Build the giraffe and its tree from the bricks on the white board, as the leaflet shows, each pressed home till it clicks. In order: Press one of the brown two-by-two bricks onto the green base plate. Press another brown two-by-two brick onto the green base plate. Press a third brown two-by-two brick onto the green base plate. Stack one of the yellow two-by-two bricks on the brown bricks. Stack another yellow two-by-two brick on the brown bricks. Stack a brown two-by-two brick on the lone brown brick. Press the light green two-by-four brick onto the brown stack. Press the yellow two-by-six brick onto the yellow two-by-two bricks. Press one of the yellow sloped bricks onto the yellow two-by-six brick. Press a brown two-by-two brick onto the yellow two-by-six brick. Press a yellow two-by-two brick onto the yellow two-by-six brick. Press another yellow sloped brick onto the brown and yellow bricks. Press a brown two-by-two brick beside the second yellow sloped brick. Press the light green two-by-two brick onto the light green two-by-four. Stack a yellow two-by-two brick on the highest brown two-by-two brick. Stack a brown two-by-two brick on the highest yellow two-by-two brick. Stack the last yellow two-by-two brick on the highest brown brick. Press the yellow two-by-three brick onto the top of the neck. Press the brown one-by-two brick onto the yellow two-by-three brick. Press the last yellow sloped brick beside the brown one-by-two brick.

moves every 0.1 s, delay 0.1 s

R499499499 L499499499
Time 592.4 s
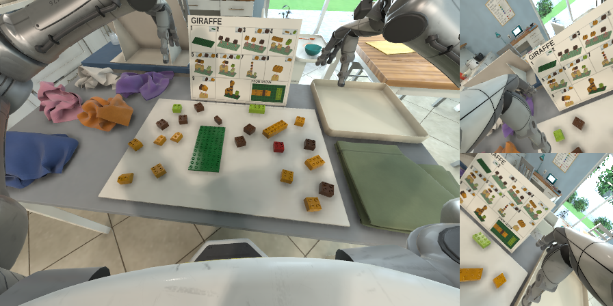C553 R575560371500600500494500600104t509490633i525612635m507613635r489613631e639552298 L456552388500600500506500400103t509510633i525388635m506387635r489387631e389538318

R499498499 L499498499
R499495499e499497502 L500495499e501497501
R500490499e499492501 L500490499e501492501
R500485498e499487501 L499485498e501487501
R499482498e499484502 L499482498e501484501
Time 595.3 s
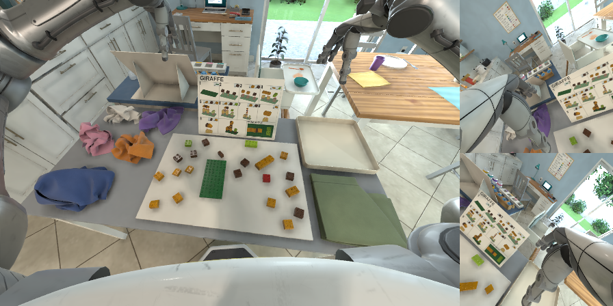C553 R575558371500600500494500600104t509490633i525612635m507613635r489613631e639551298 L456551388500600500506500400103t509510633i525388635m506387635r489387631e389537318

R499477499e499479502 L499478499e501479501
R499481498e499481501 L499481498e501481501
R499486498e499485501 L499485498e501485501
R499490498e499491501 L499490499e500490500
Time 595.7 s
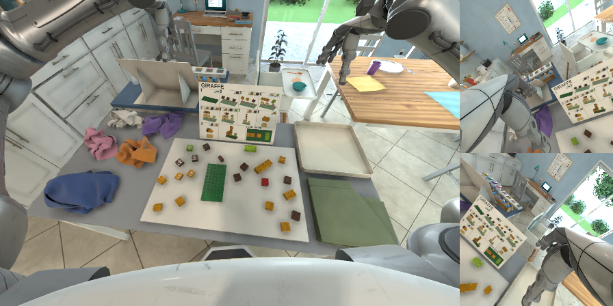C553 R575559371500600500494500600104t509490633i525612635m507613635r489613631e639552298 L456552388500600500506500400103t509510633i525388635m506387635r489387631e389538318

R499495499 L499496499
hold
R499498499
hold
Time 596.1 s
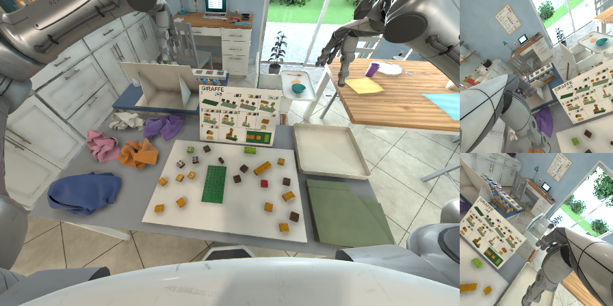C553 R575560371500600500494500600104t509490633i525612635m507613635r489613631e639552298 L456552388500600500506500400103t509510633i525388635m506387635r489387631e389538317

hold
hold
B499505502
B495516505
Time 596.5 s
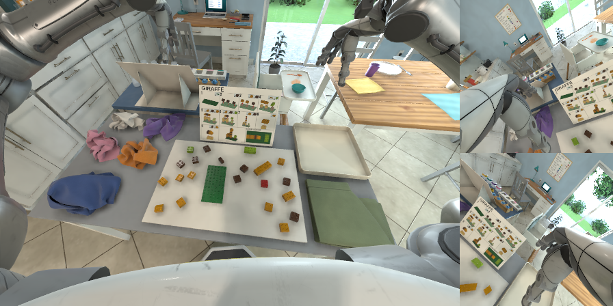C553 R575560371500600500494500600104t509490633i525612635m507613635r489613631e639552297 L456552388500600500506500400103t509510633i525388635m506387635r489387631e389538318

B491530510
L492498496 B487542514
B484552517
B483556519
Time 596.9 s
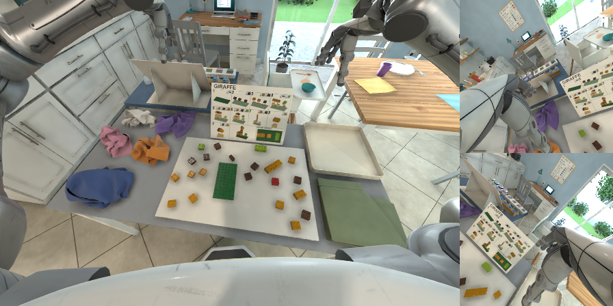C553 R574560370500600500494500600104t509490633i525612635m507613635r489613631e640552298 L455552388499600500506500400103t509510633i525388635m506387635r489387631e390538318

B483556519
B484551518
B486543515
B490532511
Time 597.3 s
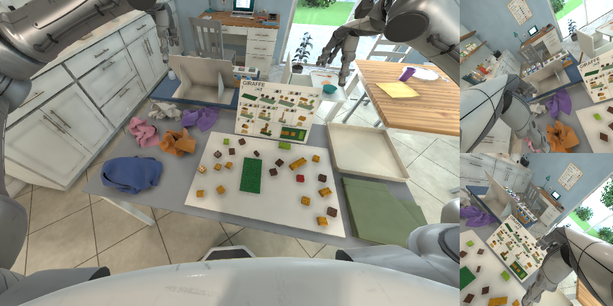C553 R575559371500600500494500600104t509490633i525612635m507613635r489613631e643552298 L456552388500600500506500400103t509510633i525388635m506387635r489387631e393538319

B495518506
hold
hold
hold
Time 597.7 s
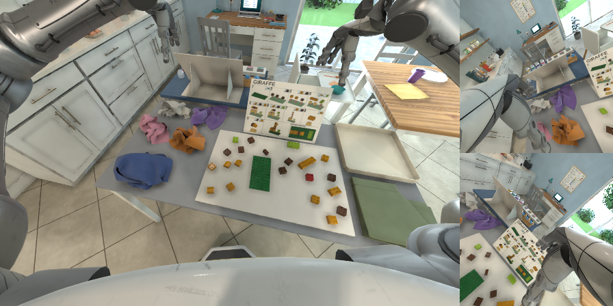C553 R576559371500600500494500600104t509490633i525612635m507613635r489613631e641552298 L457552389500600500506500400103t509510633i525388635m506387635r489387631e391538318

hold
hold
hold
hold
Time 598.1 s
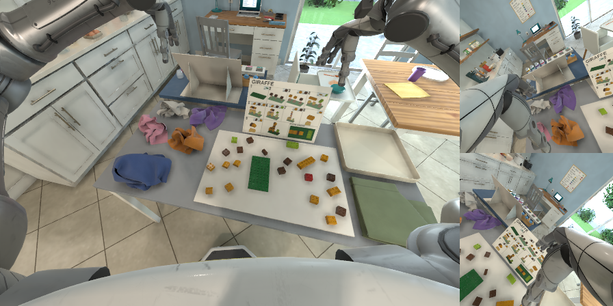C553 R575560370500600500494500600104t509490633i525612635m507613635r489613631e639552297 L456552388500600500506500400103t509510633i525388635m506387635r489387631e388538317

hold
hold
hold
hold
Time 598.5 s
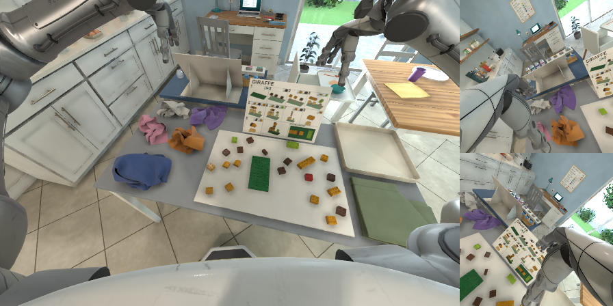C553 R575560371500600500494500600104t509490633i525612635m507613635r489613631e639552297 L456552388500600500506500400103t509510633i525388635m506387635r489387631e389538317

Rr500491501
Rr499460495
Ri501500500r500434467
Rr500443446
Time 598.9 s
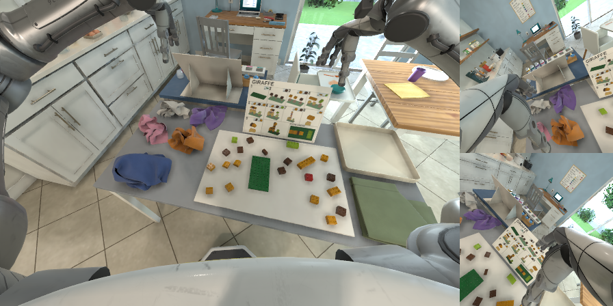C553 R575559371500600500494500600104t509490633i525612635m507613635r488587631e639552297 L456552388500600500506500400103t509510633i525388635m506387635r489387631e389538318

Rr502471450
hold
Rr501500490
Rr500500495
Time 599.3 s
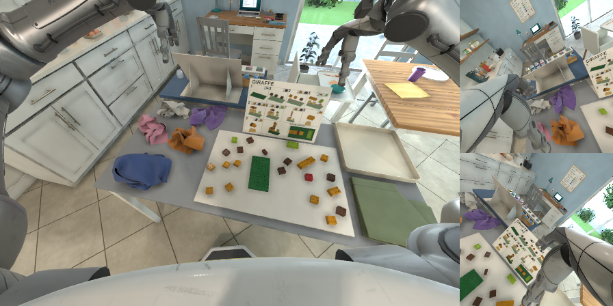C553 R575560371500600500494500600104t509490633i526612635m507613635r489543576e639552297 L456552388500600500506500400103t509510633i525388635m506387635r489387631e389538317

R499506498500499500500t501505501i500496501m500497500
R499518498500497500500t501509501i500493501m500493500r500500498
R500534497500494500500t502511500i500490500m500490500
R501549497500491500500t502510500i500490500m500489500
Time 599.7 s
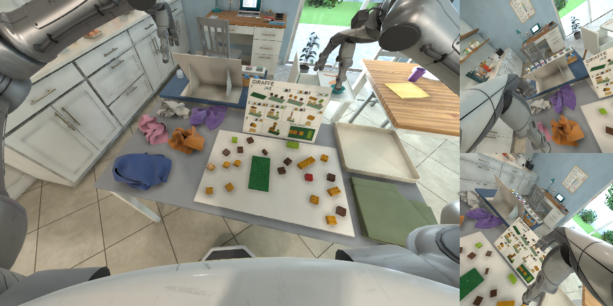C553 R575565370500600500491500600094t510497634i526606636m506608635r489543571e640554296 L456552388500600500506500400103t509510633i525388635m506387635r489387631e389538317

R501560497501490500500t502509500i500491499m500489500
R501564496501489500500t502510500i500491500m500489500
R501566496500489500500t502511500i500490500m500489500
R501566496500489500500t502511500i500489500m500489500
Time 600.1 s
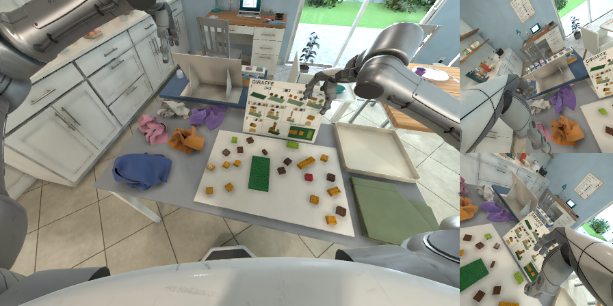C553 R576591370500600500475500597069t512509634i526594635m506594635r489543571e643566288 L456552388500600500506500400103t509510633i525388635m506387635r489387631e389538317

R500566496500489500500t501504500i500494500m500493500
R500565496501489500500t500507500i500497500r500500499
R500566497501489500500t500499500i500499500r500501500
R501566497500489500500t500502500i500496500m500496500
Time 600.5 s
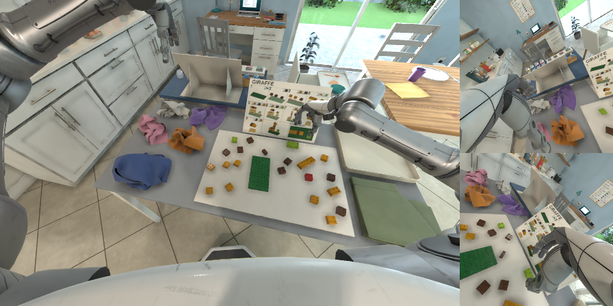C553 R576616369500600500461500592053t513516634i526586636m506586635r489543571e643580279 L456552388500600500506500400103t509510633i525388635m506387635r489387631e389538318

R501566497500489500500t500503500i500497500m500497500r500500501
R500565497501489500500t501517497i499492499m500492498r500500498
R500562497501489500500t500501500i500498500m500499500r500499500
R500557497501490500500t500498500
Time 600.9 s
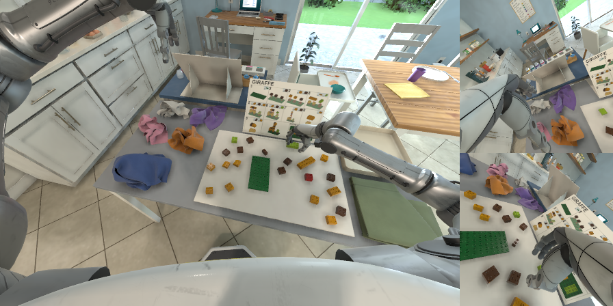C553 R577648368500600500445501583038t515526633i525580635m506580634r489544570e640592274 L456552388500600500506500400103t509510633i525388635m506387635r489387631e389538318

R500546497501493500500r500500501
R500532498500496500500i500501500
R500518499
R499508499
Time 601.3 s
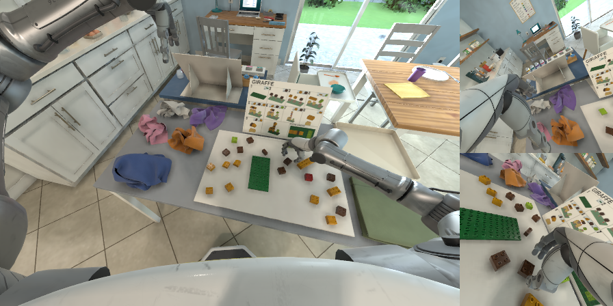C553 R577666367500600500437500578045t514520634i526581635m506582635r489543571e637599273 L456552388500600500506500400103t509510633i525388635m506387635r489387631e389538318

hold
R500499499
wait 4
R498498499
hold
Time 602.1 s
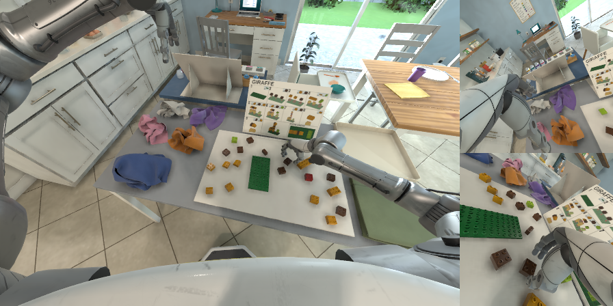C553 R577668367500600500437500578045t514520634i525582635m506582635r489543571e636600273 L456552388500600500506500400103t509510633i525388635m506387635r489387631e389538318

hold
hold
R499506498t500503500i500497500m500497500
R499512498t501506500i500493500m500493500
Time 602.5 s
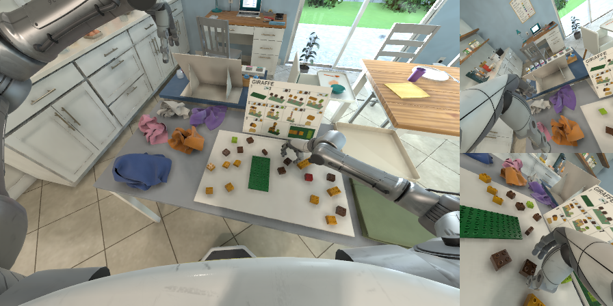C553 R577668367500600500437500578045t514520634i525582635m506582635r489543571e636600273 L456552388500600500506500400103t509510633i525388635m506387635r489387631e389538318

R499512498t502510501i500490500m500490500
R498507499t501507501
R499503499t500507499i500496499m500497499r500500499
Rt501518495i499492498m500492497r500500497
